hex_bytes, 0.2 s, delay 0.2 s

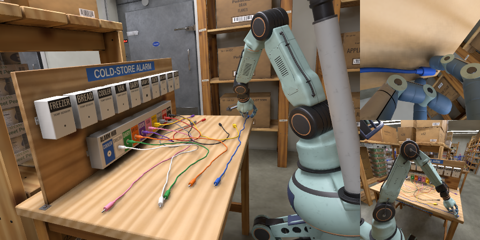R 355 363 1302, 26 81 52, 36 -58 73, 33, tips 0 28 103, 20 11 147, -20 12 146. Base. Camera 371, -2 26 97, 100 8 0

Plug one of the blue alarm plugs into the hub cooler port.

7FF8097FF800800800C1F800800800800800800800800800800800800
